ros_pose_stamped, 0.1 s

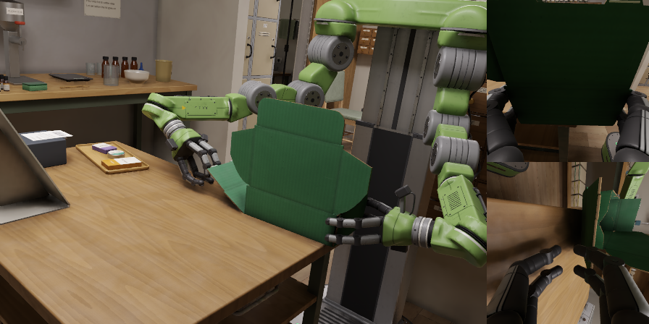R 596 -208 904, 1 84 -54, -4 54 84, 17, tips 19 -17 146, 18 16 147, -18 17 146, -18 -17 146. L 530 154 903, 8 -98 -15, -100 -8 0, 126, tips 18 83 140, 18 -85 138, -18 -82 141, -18 82 141. Base. Camera 1355 527 1277, -74 -61 -30, -65 75 9
right_pose: {position: {x: 0.5963, y: -0.2077, z: 0.9043}, orientation: {x: -0.014, y: 0.878, z: 0.478, w: 0.013}}
right_gripper: {position: 0.0174}
right_thumb: {thumb_x: 0.0187, thumb_y: -0.0169, thumb_z: 0.1464}
right_index: {index_x: 0.0184, index_y: 0.0165, index_z: 0.1467}
right_middle: {middle_x: -0.0184, middle_y: 0.0165, middle_z: 0.1463}
right_ring: {ring_x: -0.0184, ring_y: -0.0166, ring_z: 0.1465}
left_pose: {position: {x: 0.5303, y: 0.1543, z: 0.9025}, orientation: {x: 0.558, y: -0.514, z: 0.479, w: 0.441}}
left_gripper: {position: 0.1261}
left_thumb: {thumb_x: 0.0177, thumb_y: 0.0827, thumb_z: 0.1396}
left_index: {index_x: 0.0184, index_y: -0.0846, index_z: 0.1383}
left_middle: {middle_x: -0.0184, middle_y: -0.0823, middle_z: 0.1405}
left_ring: {ring_x: -0.0184, ring_y: 0.0816, ring_z: 0.1409}
base: {forward: 0.0000, left: 0.0000, turn_left: 0.000}

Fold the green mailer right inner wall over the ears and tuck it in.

right_pose: {position: {x: 0.5942, y: -0.1813, z: 0.9228}, orientation: {x: -0.011, y: 0.872, z: 0.490, w: 0.017}}
right_gripper: {position: 0.0212}
right_thumb: {thumb_x: 0.0187, thumb_y: -0.0190, thumb_z: 0.1464}
right_index: {index_x: 0.0184, index_y: 0.0195, index_z: 0.1467}
right_middle: {middle_x: -0.0184, middle_y: 0.0195, middle_z: 0.1463}
right_ring: {ring_x: -0.0184, ring_y: -0.0196, ring_z: 0.1465}
left_pose: {position: {x: 0.5302, y: 0.1544, z: 0.9026}, orientation: {x: 0.558, y: -0.514, z: 0.479, w: 0.441}}
left_thumb: {thumb_x: 0.0178, thumb_y: 0.0800, thumb_z: 0.1408}
left_index: {index_x: 0.0184, index_y: -0.0796, index_z: 0.1407}
left_middle: {middle_x: -0.0174, middle_y: -0.0563, middle_z: 0.1485}
left_ring: {ring_x: -0.0174, ring_y: 0.0556, ring_z: 0.1489}
base: {forward: -0.0001, left: 0.0000, turn_left: 0.000}
